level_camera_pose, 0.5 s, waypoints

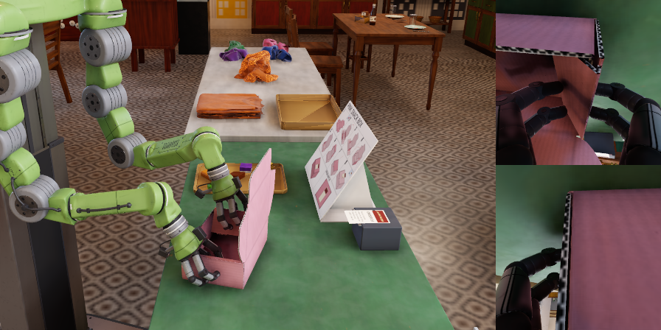R -74 780 1129, 59 79 -17, 27 0 96, 5, tips 18 -11 129, 18 10 128, -18 10 128, -18 -11 129. L -17 753 1352, 37 90 -21, 27 11 96, 33, tips 18 22 131, 18 -26 132, -18 -22 131, -18 23 130. Base. Camera 797, 0 39 92, 100 -1 0
R481695532559579483527500596005t500500500i500500500m500500500r500500500 L496688588537590479527511596033t500500500i500500500m500500500r500500500 B500500500

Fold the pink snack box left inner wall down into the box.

R481698532561578483527500596000t500505498i500496498m500494497r500507497 L497692590554583482527503596028t500495500m500505500r500492500
